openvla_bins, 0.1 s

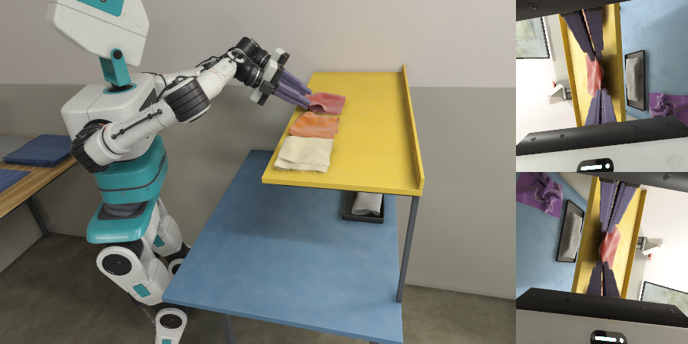R 149 -217 1160, 88 38 28, 48 -69 -55, 4. L 166 -266 1239, 81 58 -4, -47 69 55, 2. Base. Camera 841, -9 -85 -52

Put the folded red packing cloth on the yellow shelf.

128 128 128 128 128 128 31 128 128 128 128 128 128 34 128 128 128
